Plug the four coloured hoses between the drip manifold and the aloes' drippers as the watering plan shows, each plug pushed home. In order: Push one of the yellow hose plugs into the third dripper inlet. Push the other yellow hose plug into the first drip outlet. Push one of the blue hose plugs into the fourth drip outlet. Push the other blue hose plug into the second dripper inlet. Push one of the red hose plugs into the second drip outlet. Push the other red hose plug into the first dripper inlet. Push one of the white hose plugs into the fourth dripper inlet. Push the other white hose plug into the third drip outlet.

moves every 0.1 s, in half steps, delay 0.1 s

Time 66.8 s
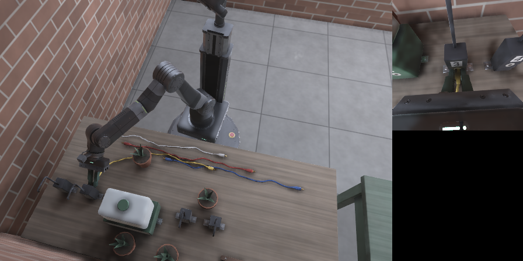C561 R389771329483568429403500524013e472706424

R504496505500500500512
hold
hold
hold
hold
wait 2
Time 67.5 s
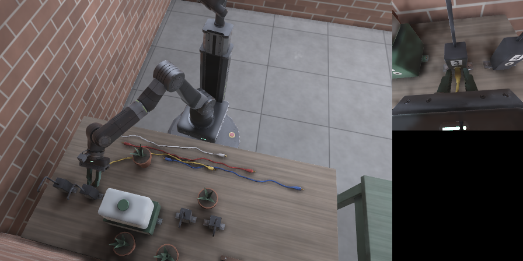C561 R389771330483568429403500524025e473705425

hold
R516470513500494500500
R534440525500486500500
R562422525500476500500
R584426514500468500500
R600434505501462498500
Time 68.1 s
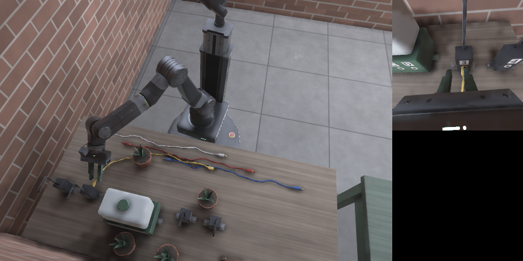C561 R398759333492568427401500511025e479701431

R610444503503462499500
R615456502503462499500
R619464504504462497500
R620474509505464498500
R622482514505464498500
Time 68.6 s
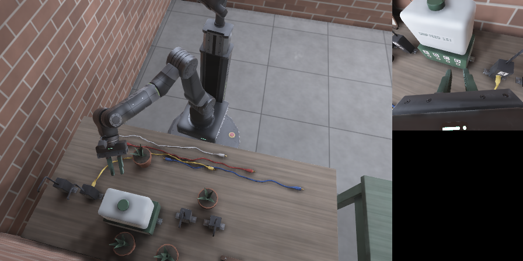C561 R424747334515569429402501480025e487698436

R624492520504462497500
R620500527502460496500
R617512532502460496500
R615520536501460498500
R615528536501462498500
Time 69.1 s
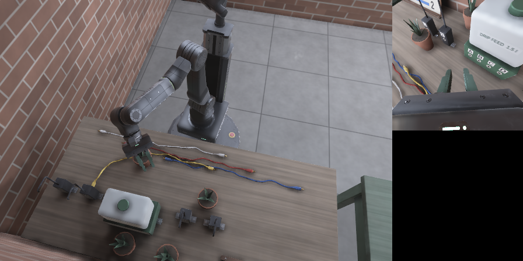C561 R459746341540571442416503446025e498694445

R613532535500464500500
R612534529500468500500
R611536527499470502500
R610538524499472502500
R608540520499472502500
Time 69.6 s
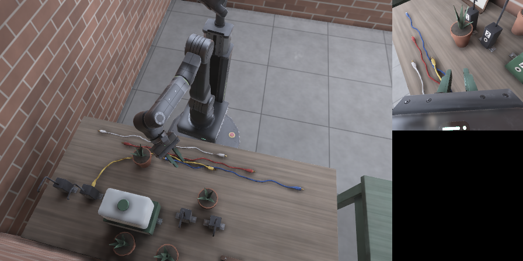C561 R486754348554571455434502425025e504693452

R602540517499474502500
R594540515498476504500
R573536513499478502500
R548530508499482502500
R523518504
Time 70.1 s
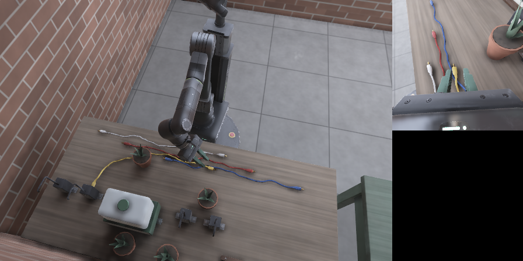C561 R513766353562572468455500411025e507693454

hold
hold
hold
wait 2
R498500499
hold
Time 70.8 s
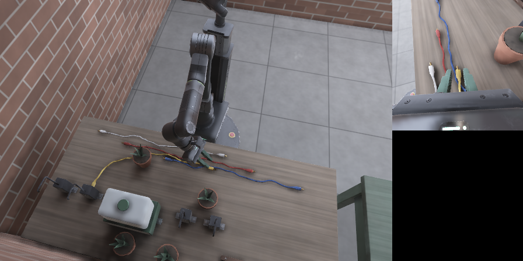C561 R515767353563572470457500410025e507693454

hold
R499500502
hold
R500504500500498500500
R507524495500490500500
R515544490500482500500
R515546490501484498500
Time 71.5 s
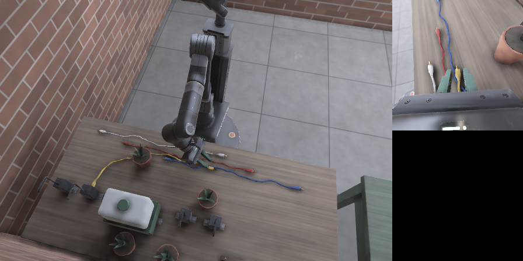C561 R515771352564572473461500408025e506693449

R509536491
R500520484500498500500
R493508476
R493508483
R498510495
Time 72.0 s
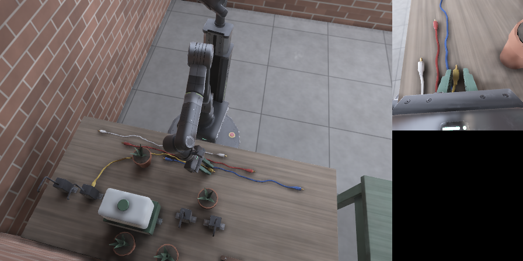C561 R516778348566572477466500406025e505695442

R500506500
hold
hold
hold
hold
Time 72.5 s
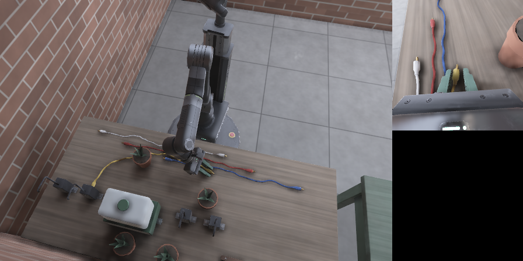C561 R516779347566572477466500406025e504695440

hold
R501498503
hold
hold
hold
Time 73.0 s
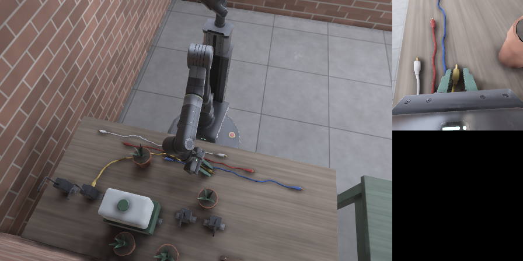C561 R516779347566572477466500406025e504695440

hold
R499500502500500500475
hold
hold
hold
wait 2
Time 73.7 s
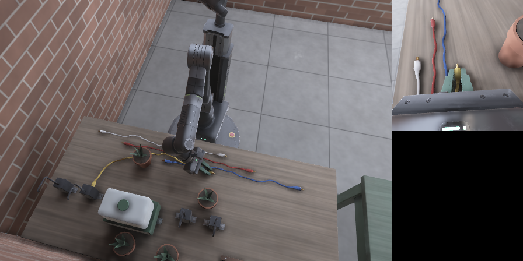C561 R516779347566572477466500406013e504695440

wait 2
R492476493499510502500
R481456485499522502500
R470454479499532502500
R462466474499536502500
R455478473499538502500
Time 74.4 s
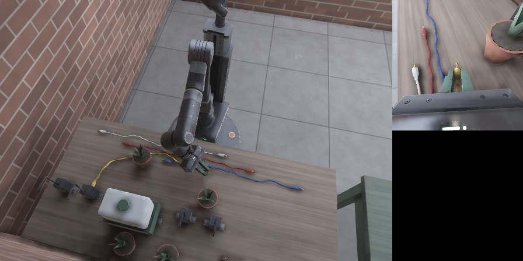C561 R511772343560572466450500413015e505694445

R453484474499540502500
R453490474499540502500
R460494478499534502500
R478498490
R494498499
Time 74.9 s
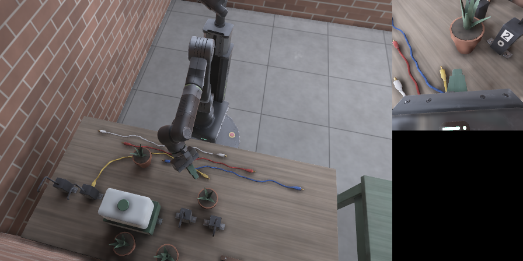C561 R500769337545573448425499434000e506693449

hold
R503498504500498500525
R512490511499488497500
R521484520497476496500
R527486526497470496500
R527494526498470495500
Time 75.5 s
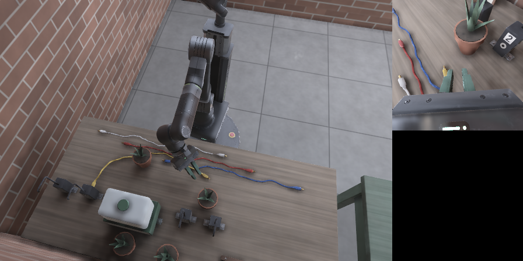C561 R502767339550572451431499428025e506693450

R524504522498474495500
R519508520500478496500
R511506513499488497500
hold
hold
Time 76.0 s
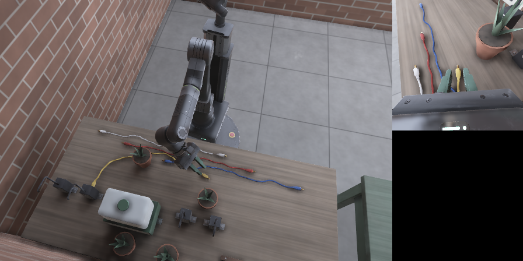C561 R507767344561569462447500415025e505694448

R500502500
R506516497502498501500
R514532492
R515542490
R513542493
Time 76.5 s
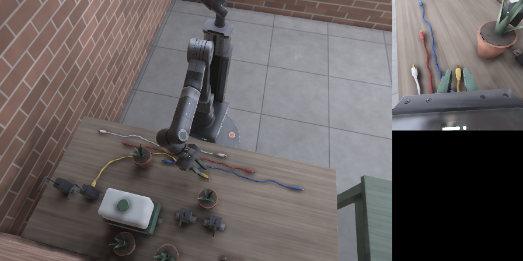C561 R509772343561570463448500414025e504694444

R509534496
R505524498
R502512501
hold
hold
